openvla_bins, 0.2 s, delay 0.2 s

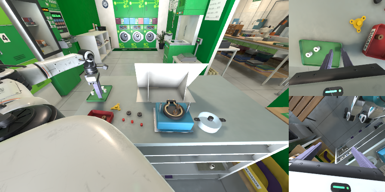R 466 215 28, 0 78 63, -67 -47 58, 128. L -306 -11 671, 0 78 63, 24 61 -76, 34. Base. Head 48 39. Camera 1323, 0 -78 -63

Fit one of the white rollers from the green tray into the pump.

128 128 128 128 128 128 255 128 132 136 128 127 127 67 128 128 128 128 128
